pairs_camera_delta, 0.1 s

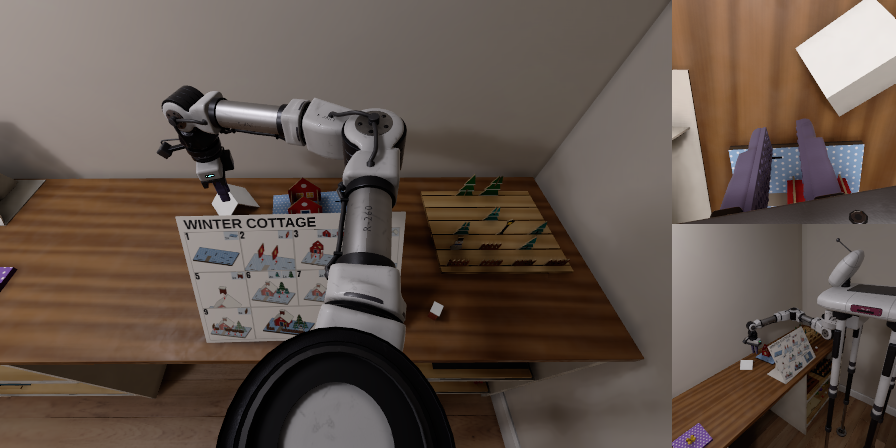R -278 -78 705, 0 61 79, -27 -77 58, 20. Base. Head 0 53. Camera 665, 0 -61 -80

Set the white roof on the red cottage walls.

position x=-20 y=-16 z=+32 rotation rx=+0.1 ry=-5.5 rz=-7.2 grip=+35 | base forward=+0 left=+0 turn_left=+0.0
